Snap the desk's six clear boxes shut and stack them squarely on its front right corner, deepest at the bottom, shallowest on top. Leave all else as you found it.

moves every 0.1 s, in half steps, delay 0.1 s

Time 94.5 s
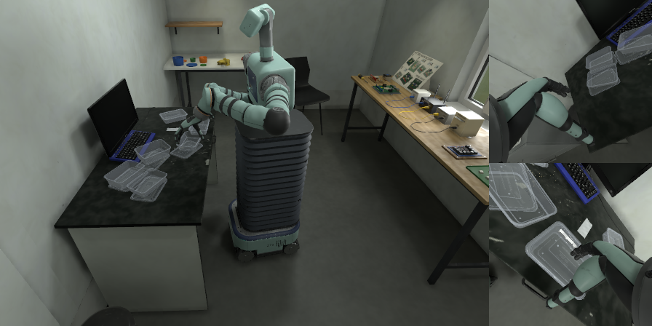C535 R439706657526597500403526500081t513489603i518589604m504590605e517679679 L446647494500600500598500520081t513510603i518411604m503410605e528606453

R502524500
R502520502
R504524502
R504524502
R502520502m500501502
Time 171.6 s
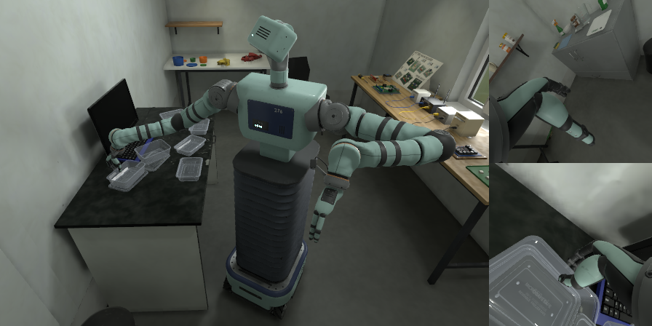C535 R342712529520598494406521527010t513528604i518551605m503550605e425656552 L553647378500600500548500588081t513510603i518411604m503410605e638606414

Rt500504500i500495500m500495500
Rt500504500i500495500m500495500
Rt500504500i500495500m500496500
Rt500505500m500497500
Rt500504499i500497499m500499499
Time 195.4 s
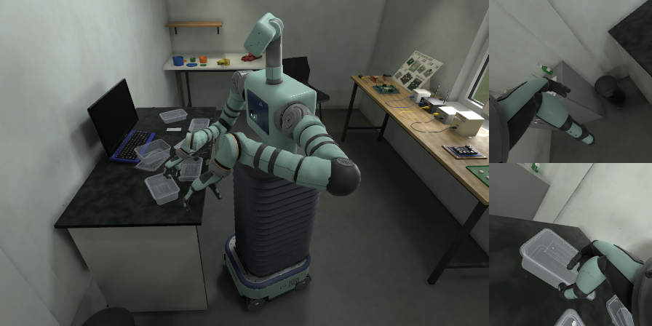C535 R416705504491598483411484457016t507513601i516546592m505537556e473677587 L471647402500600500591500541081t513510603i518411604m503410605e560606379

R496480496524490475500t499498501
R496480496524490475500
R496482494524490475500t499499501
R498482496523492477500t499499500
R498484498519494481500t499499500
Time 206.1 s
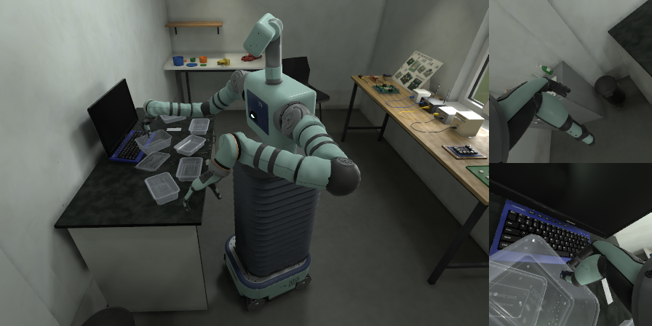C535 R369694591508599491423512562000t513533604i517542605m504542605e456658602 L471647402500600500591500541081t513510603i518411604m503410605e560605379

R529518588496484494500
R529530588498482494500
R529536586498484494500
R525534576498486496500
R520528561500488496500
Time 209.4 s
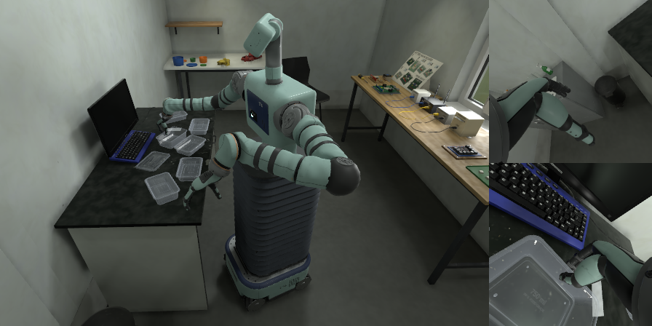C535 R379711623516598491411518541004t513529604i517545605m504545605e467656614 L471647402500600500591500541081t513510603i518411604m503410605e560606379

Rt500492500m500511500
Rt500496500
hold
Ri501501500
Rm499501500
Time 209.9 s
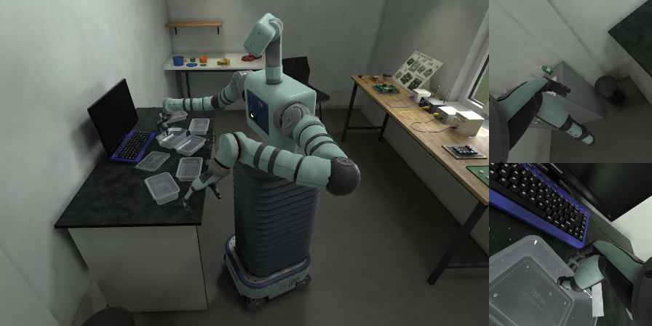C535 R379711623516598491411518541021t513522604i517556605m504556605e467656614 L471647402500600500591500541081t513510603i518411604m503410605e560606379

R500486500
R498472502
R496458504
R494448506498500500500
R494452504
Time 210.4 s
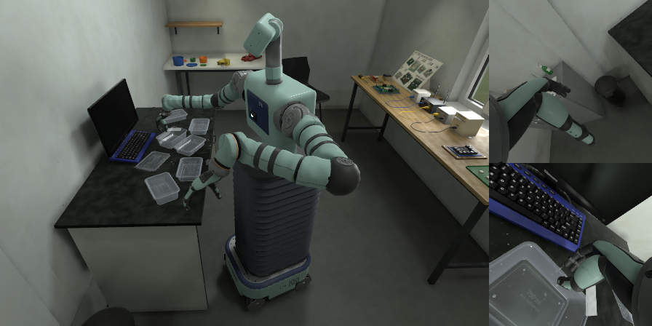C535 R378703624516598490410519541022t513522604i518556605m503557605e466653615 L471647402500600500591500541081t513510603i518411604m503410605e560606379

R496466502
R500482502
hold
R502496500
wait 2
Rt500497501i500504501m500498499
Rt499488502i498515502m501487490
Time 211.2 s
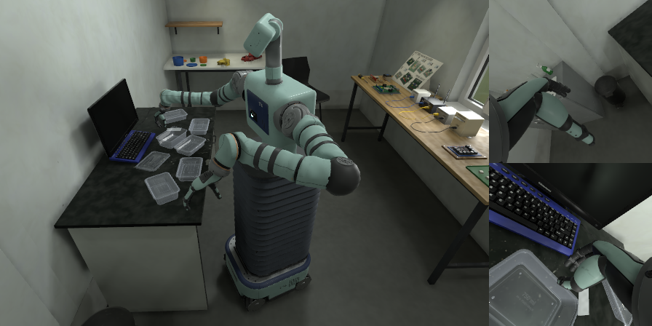C535 R377699625516598490410519540022t513522605i518557606m503556605e465652616 L471647402500600500591500541081t513510603i518411604m503410605e560606379

Rt499477501i496525501m501480474
Rt500472498i496528497m502484467
Rt501477497i497519496m501492471
Ri498509497m501499481
hold
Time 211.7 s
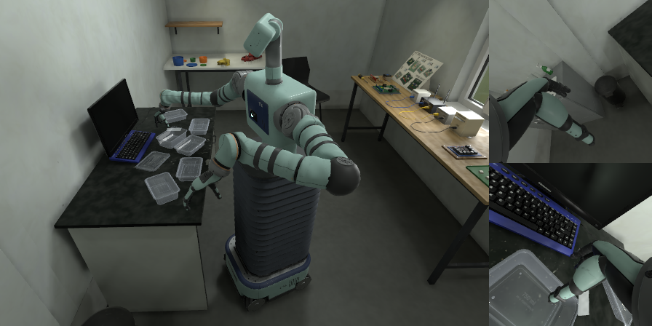C535 R377699625516598490410519540057t513491604i514585605m505537568e465652616 L471647402500600500591500541081t513510603i518411604m503410605e560606379

Rm500500495
hold
R502496498t500503501i500496501
R505498488500500502500t500508501i500491495
R508500474500500504500t500511497i500489491
R511502453500502506500t500512493i500491489
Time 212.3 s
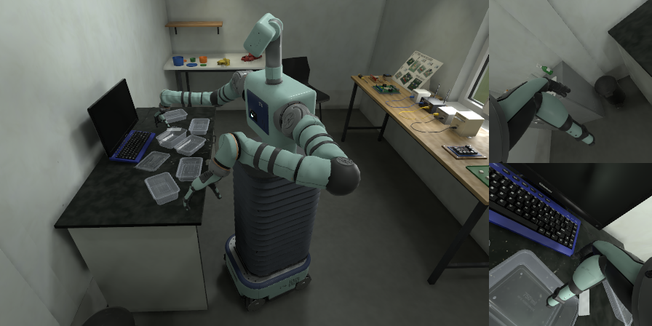C535 R378699623515598490410518540051t513494604i513578605m505537563e467653616 L471647402500600500591500541081t513510603i518411604m503410605e560606379

R514504433500502508500t500511487i500492488
R517508417500502508500t500510488i501490493
R520510405497502510500t500511492i501490496
R520512403497502510500t500511496i501490499
R520516403497502510500t501510499i501489500
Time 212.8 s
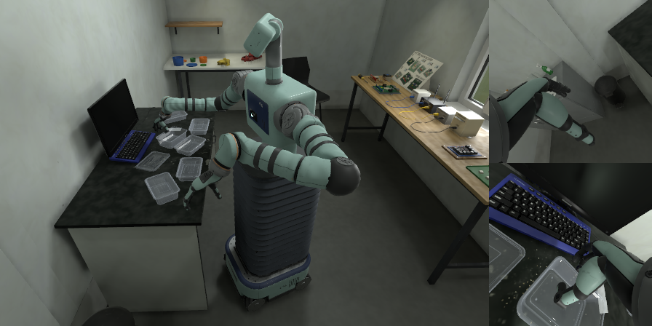C535 R381702601507599489410511542026t513512591i514563591m505537563e473662612 L471647402500600500591500541081t513510603i518411604m503410605e560606379

R520518403497502512500t501511500i500495500
R520520403497502512500i500495500e512534463
R520522405497502510500
R520524407499502510500t500498500
R517520417499502510500t500497499i501494499m500500499
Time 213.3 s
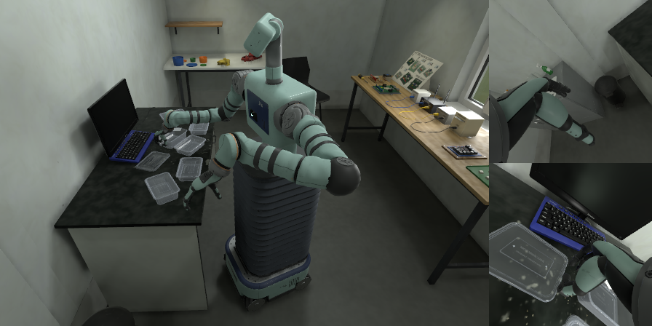C535 R386708574496599488410502544009t514524591i515555592m505537563e476672600 L471647402500600500591500541081t513510603i518411604m503410605e560606379

R514516433498502508500t500500499i500499500m500499500
R511510453t500501499i500498499m500499500
R508506472500500502500t501506498i501497498m500500498
R505502488500500502500t500502500i500501500m500501500
Rt500503500i500498500m500501500
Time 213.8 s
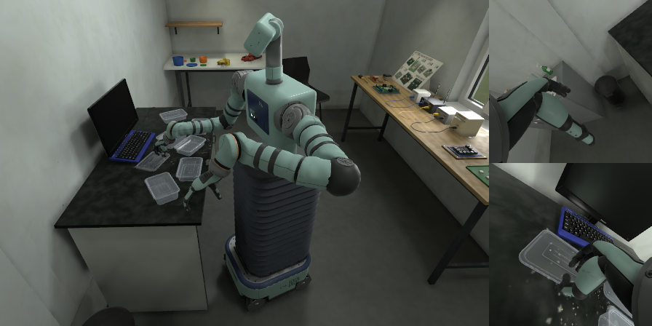C535 R388712559491599488411497546005t515526589i516550590m505536561e478676593 L471647402500600500591500541081t513510603i518411604m503410605e560606379

Rt500500501i499503501
Rm500500501
Ri500502501
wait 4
R500498504
hold
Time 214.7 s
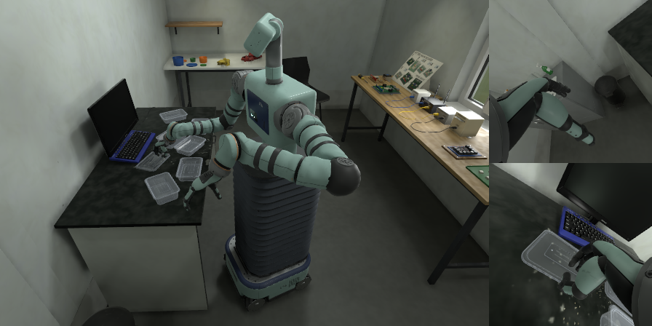C535 R388712560491599487411497546007t515526590i515553592m505537562e478676593 L471647402500600500591500541081t513510603i518411604m503410605e560606379

hold
R502500502
R502508502
R500518504
R500530504e498498504
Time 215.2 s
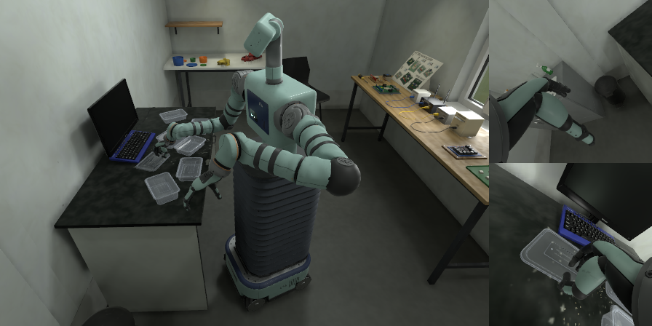C535 R388716560491599487411497546007t515526590i515553592m505537562e478676593 L471647402500600500591500541081t513510603i518411604m503410605e560606379

R502536504e500498504
R502530502
R502520500
R502510500
R500502500
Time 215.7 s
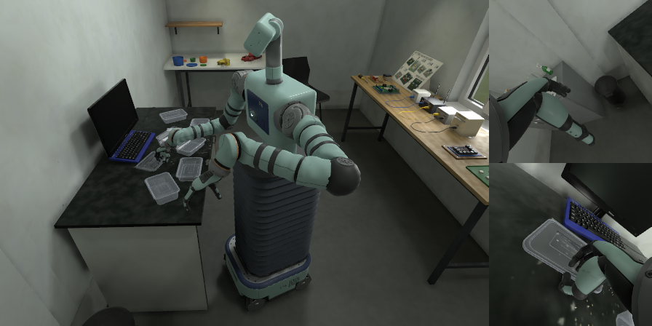C535 R388723560491599487411497546007t515526590i515553592m505537562e478676593 L471647402500600500591500541081t513510603i518411604m503410605e560606379

hold
R502498502
hold
Ri499500500
Rt500503500i500497500
Rt500505500i500495500
hold
Ri501495500
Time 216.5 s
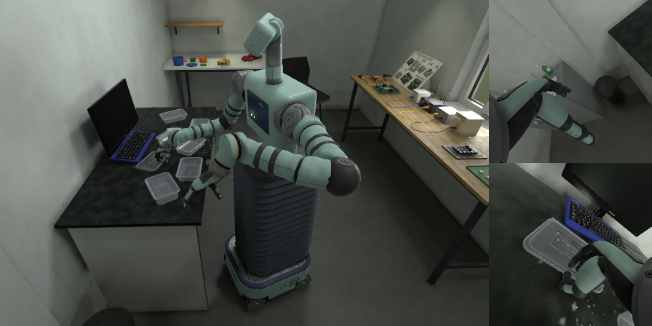C535 R388723560491599487411497546001t515529590i515549592m505537562e478676593 L471647402500600500591500541081t513510603i518411604m503410605e560606379

Rt500497500i501495500
Ri501495500
Rt500498500i500499500
Rt500503499i500499499m500500499
Rt500505498i500498498m500500497
hold
Rt501504499i501497498m500500497
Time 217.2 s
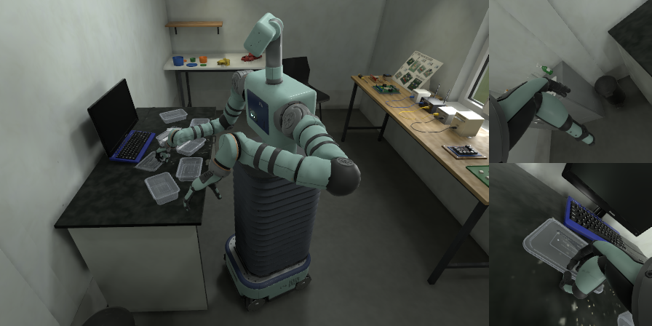C535 R388723560491599487411497546000t514529590i516545591m505537560e478676593 L471647402500600500591500541081t513510603i518411604m503410605e560606379

Rm500500497
hold
Rm500500497
hold
Ri500496498
R502498500
R504498498
R506496498
R506496496
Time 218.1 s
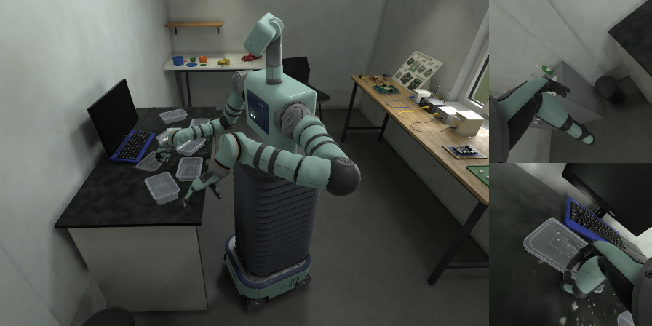C535 R389723560491599487411497546000t515529590i516545592m505537556e478676593 L471647402500600500591500541081t513510603i518411604m503410605e560606379

R508494495
R510492493
R510488493
R510484495
R510472495
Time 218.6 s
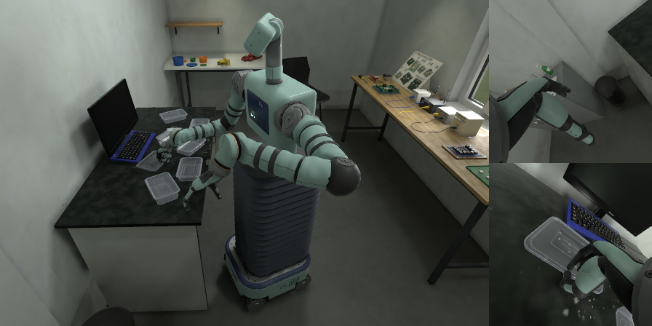C535 R391721558491599487411497546000t515529590i516545592m505537556e480677593 L471647402500600500591500541081t513510603i518411604m503410605e560606379

R508458497
R506442500e496498504
R506428506e494496506
R507420518500502500500e496496506
R508418533e496494508
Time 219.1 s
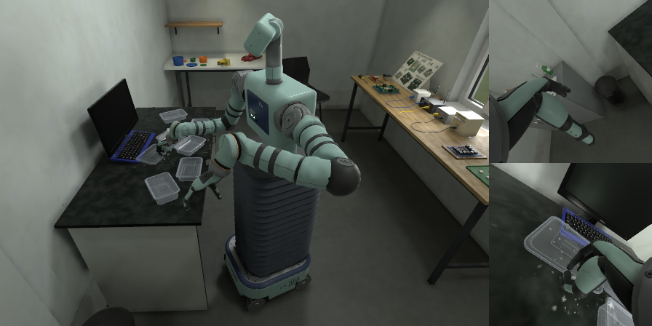C535 R393706559490599487411497546000t515529590i516545592m505537556e480677594 L471647402500600500591500541081t513510603i518411604m503410605e560606379

R511426551500504498500e501492518
R516440567500506498500
R519456583500506498500
R522472596500508496500
R524482602500508496500
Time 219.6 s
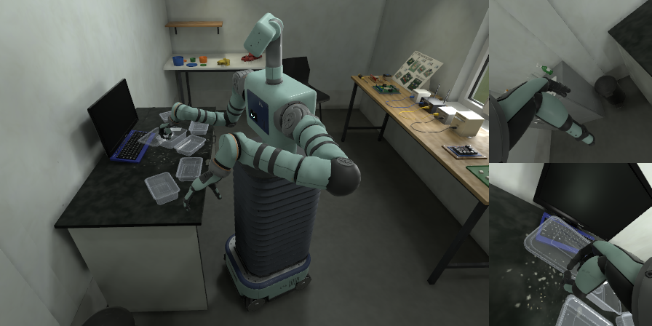C535 R397690576491599487413499550000t515529590i516545592m505537556e485674603 L471647402500600500591500541081t513510603i518411604m503410605e560606379

R523492606500508498500
R522502600500508498500
R520512591500508498500
R517522575500506498500
R514530557502506498500
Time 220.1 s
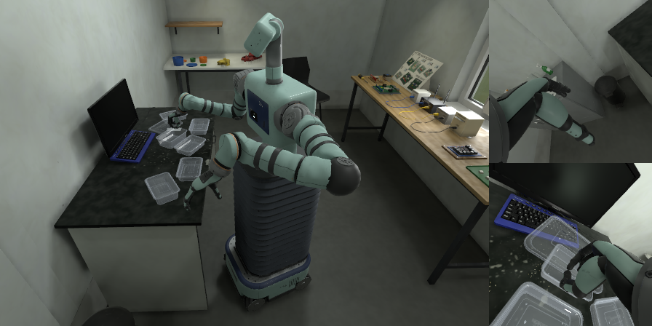C535 R403691603493599487417501556000t515529590i516545592m505537556e496668613 L471647402500600500591500541081t513510603i518411604m503410605e560606379

R510532539
R506530524500502500500
R505526510
R504518502t500504498m500500501
R502506500
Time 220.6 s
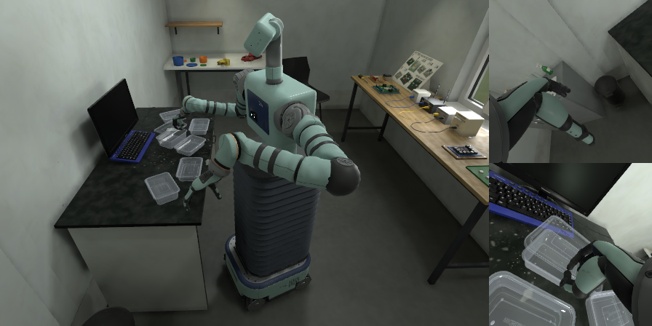C535 R404700611494599488418502558000t515529590i516545592m505537556e499669613 L471647402500600500591500541081t513510603i518411604m503410605e560606379

hold
hold
R502498500
hold
hold
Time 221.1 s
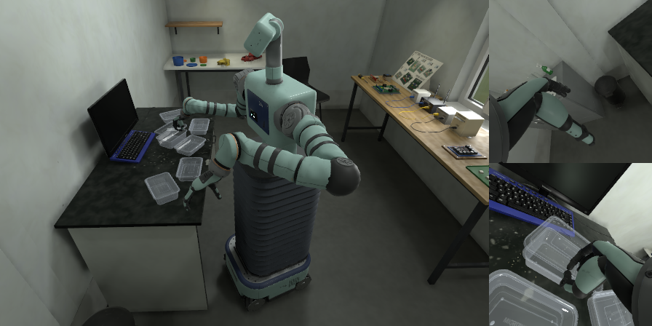C535 R404701611493599488418502558000t515529590i516545592m505537557e499669613 L471647402500600500591500541081t513510603i518411604m503410605e560606379

hold
hold
hold
R502494500
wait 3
R502504500e500496504
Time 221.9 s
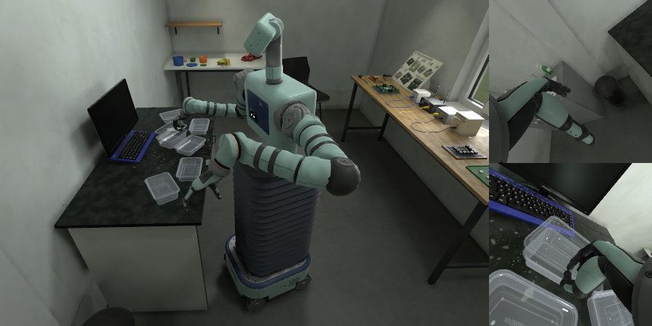C535 R404701611493599488418502558000t515529590i516545592m505537557e499669613 L471647402500600500591500541081t513510603i518411604m503410605e560606379

R500512500498500498500
R500520502
R500524502498500498500
R502522500
R502516500
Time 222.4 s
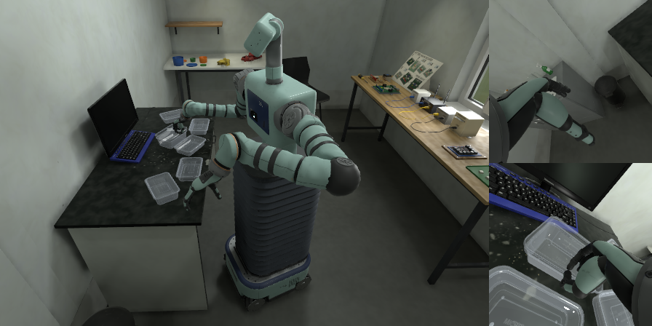C535 R404707611495599486419504558000t515529590i516545592m505537557e499669613 L471647402500600500591500541081t513510603i518411604m503410605e560606379

R502510502500500500500
R502504500
R502502500
hold
R502498500
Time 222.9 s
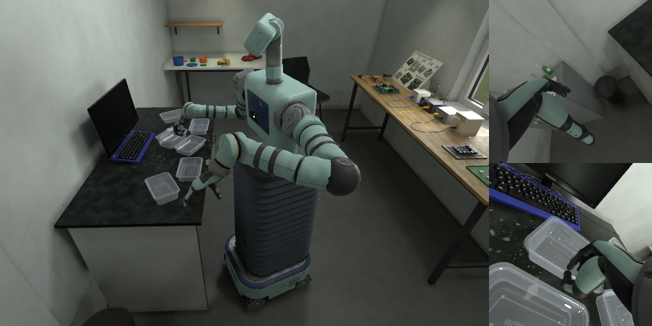C535 R404709611495599486419504558000t515529590i516545592m505537557e499670612 L471647402500600500591500541081t513510603i518411604m503410605e560606379

R502498500
hold
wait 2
Rt498494504i500499500
Rt497494504i500499500
Ri500501500
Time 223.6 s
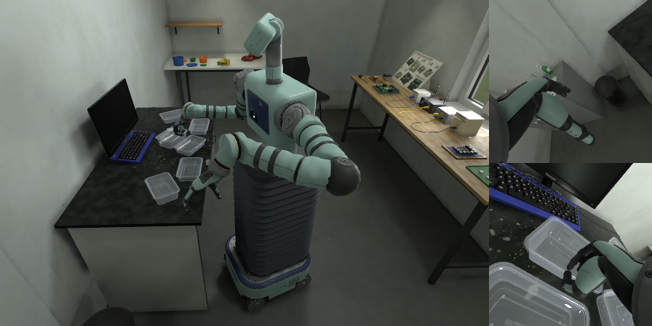C535 R404709611495599486419504558000t514528591i516545592m505537557e499670612 L471647402500600500591500541081t513510603i518411604m503410605e560606379

Rt497494503i500501500
Rt498496503
hold
Rt499497503
Rt499496503
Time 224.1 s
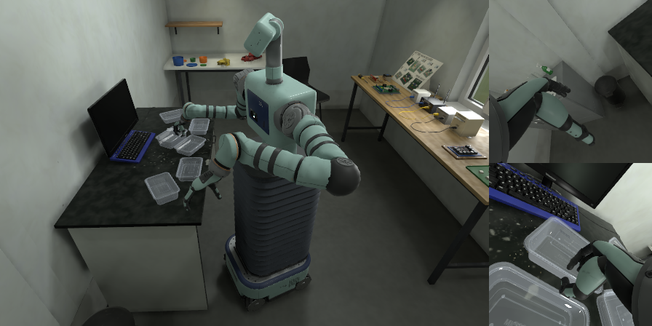C535 R404709611495599486419504558008t511520596i516546592m505537557e499670612 L471647402500600500591500541081t513510603i518411604m503410605e560606379

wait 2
Rt499499501
Rt499499501
hold
R502496500504500506500
R502496500509500515500
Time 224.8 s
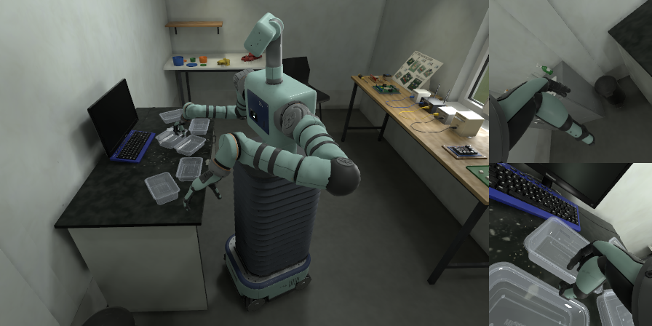C535 R404709611494599488418502558013t509516600i516546592m505537557e500670612 L471647402500600500591500541081t513510603i518411604m503410605e560606379

R504498498515500521500t500499500
R504498498518500525500
R502496500515500521500t500499501
R500494500509500515500
R500490502t499499501
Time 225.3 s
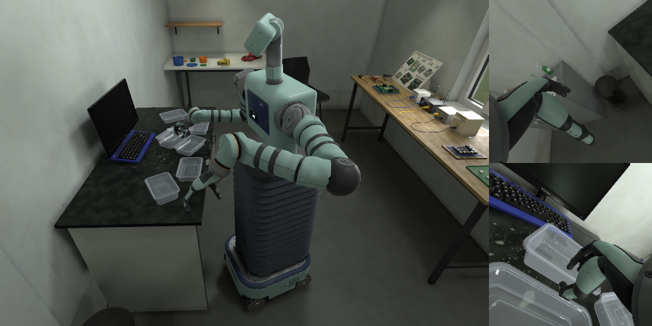C535 R403708611476597500420480557014t509515601i516546592m505537557e507673608 L471647402500600500591500541081t513510603i518411604m503410605e560606379

R500482502t498498501
R498472502498500496500t498497501
R498466502497498490500
R498470502495494480500t499497501
R496476500494492472500
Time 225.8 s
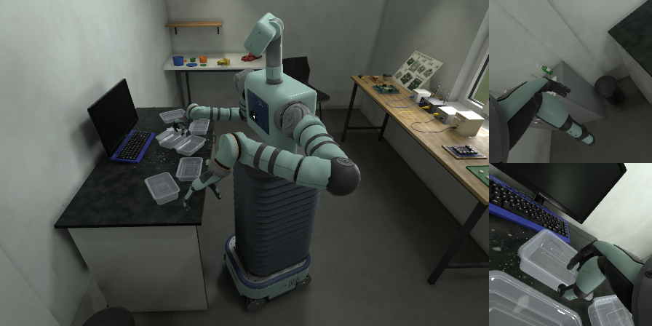C535 R403702611486599497417490555018t507511602i516546592m505537557e503671611 L471647402500600500591500541081t513510603i518411604m503410605e560606379

R494480500492490469500
R494482502490490467500t499499500
R494482502490492465500
R494482500492492467500
R496484500494492476500
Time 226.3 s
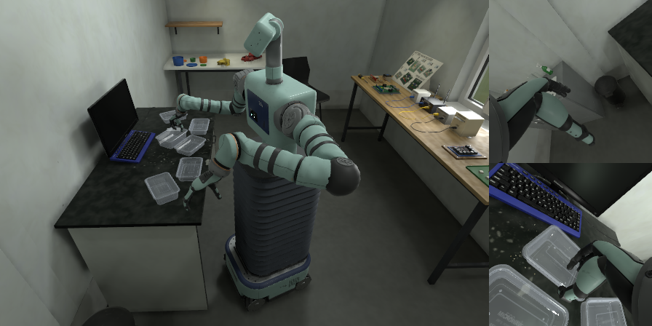C535 R402698611515598490414518548019t506510602i516546592m505537557e488665616 L471647402500600500591500541081t513510603i518411604m503410605e560606379

R498488500495496484500
R500492500499498490500
hold
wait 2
Rt500499501i500501502
Rt501495501i499510509m500497507
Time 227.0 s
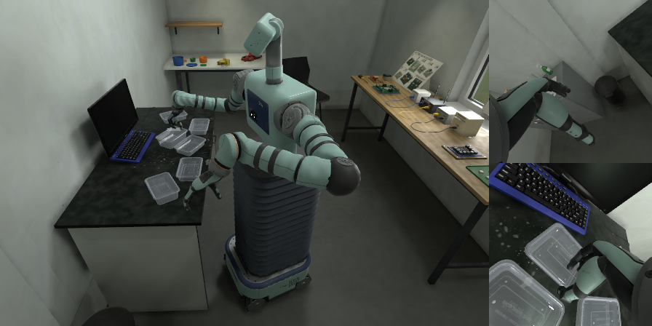C535 R402697611523597488415526545020t506509602i516546592m505537557e484662616 L471647402500600500591500541081t513510603i518411604m503410605e560606379

Rt504488502i499526514m499508531
Rt504485501i501537511m498532546
Rt506485500i503533504m498552540
Ri502517499m499548521
Rt503495499i502508498
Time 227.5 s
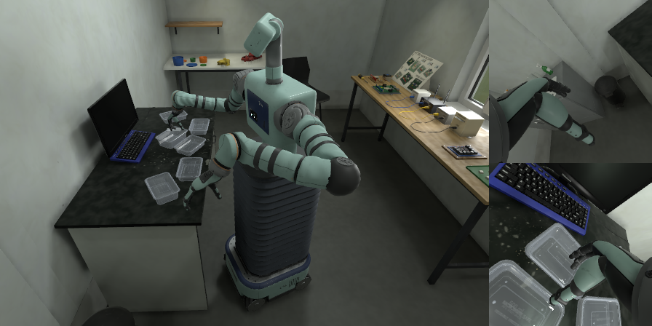C535 R402697611523597488415526545078t511491604i517586605m503578606e484662616 L471647402500600500591500541081t513510603i518411604m503410605e560606379

Rm500512499
hold
hold
R502514500
R502528500
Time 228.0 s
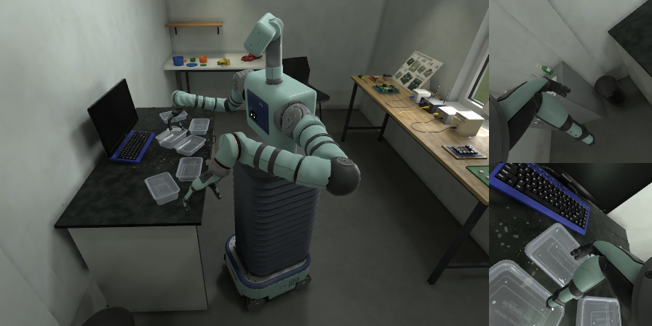C535 R402698611523597488415526545081t513490603i518589604m503590605e484663616 L471647402500600500591500541081t513510603i518411604m503410605e560606379

R502528500
R504524498
R504520498
R504522500498500500500
R502524500
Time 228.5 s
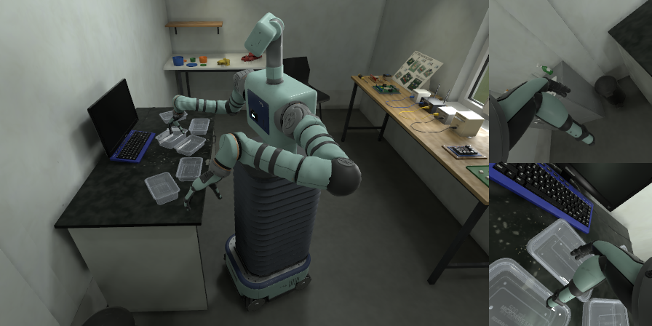C535 R402703611521597489414523546081t513490603i518589604m503590603e485665615 L472647401500600500591500541081t513510603i518411604m503410605e560606379

Rm501500502
R502512502m502499503
R502500502m502499503
R502482502
R502468500m502499502
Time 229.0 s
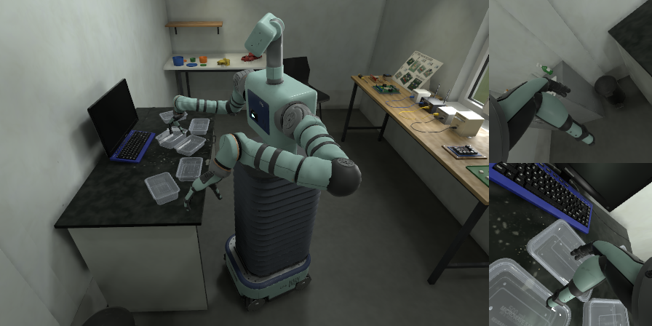C535 R402702611522597489414524546081t513490603i518589604m504589606e485664615 L471647402500600500591500541081t513510603i518411604m503410605e560606379

R502472500m501500500
Rm499501499
hold
hold
R496492496t500507501i500497501m500497500
